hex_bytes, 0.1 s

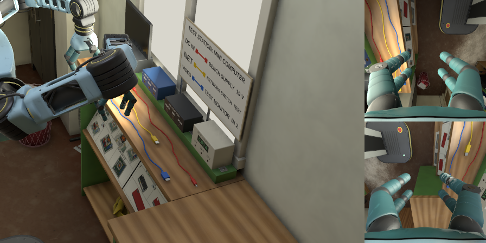R -109 962 1334, 0 100 0, 89 0 46, 52, tips 19 -35 131, 19 34 131, -19 34 131, -19 -35 131. L -230 963 1566, 0 100 0, -89 0 -46, 53, tips 19 34 131, 19 -35 131, -19 -35 131, -19 34 131. Base. Camera 1168, 6 59 80, 100 -10 0

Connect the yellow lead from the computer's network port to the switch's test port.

8068007FF8008008008748008008008008008008008008008008008007FA80080180080080087280080080080080080080080080080080080092988A800
